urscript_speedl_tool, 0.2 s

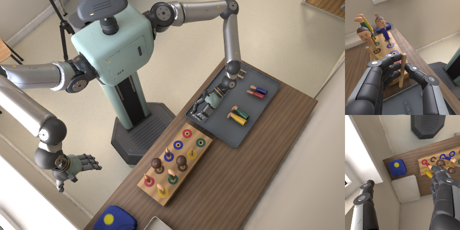R -403 992 250, 0 100 0, 77 0 64, 126, tips 0 -75 145, 23 74 147, 0 74 147, -23 74 147. L 34 1314 640, -73 42 -54, -47 26 84, 5, tips 0 13 145, 23 -9 147, 0 -10 147, -23 -10 147. Base. Camera 1454, -6 90 44, 100 6 0

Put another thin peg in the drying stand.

speedl(in_tool([0.001, -0.002, 0.000, 0.00, 0.00, 0.00]), a=5) # right
rq_move(0) # right
set_thumb([0.000, 0.000, 0.000]) # right
set_index([0.000, 0.000, 0.000]) # right
set_middle([0.000, 0.000, 0.000]) # right
set_ring([0.000, 0.000, 0.000]) # right
speedl(in_tool([0.053, -0.075, 0.162, 0.40, 0.37, -0.41]), a=5) # left
rq_move(255) # left
set_thumb([0.000, 0.000, 0.000]) # left
set_index([0.000, 0.000, 0.000]) # left
set_middle([0.000, 0.000, 0.000]) # left
set_ring([0.000, 0.000, 0.000]) # left
set_base([0.000, 0.000, 0.00])
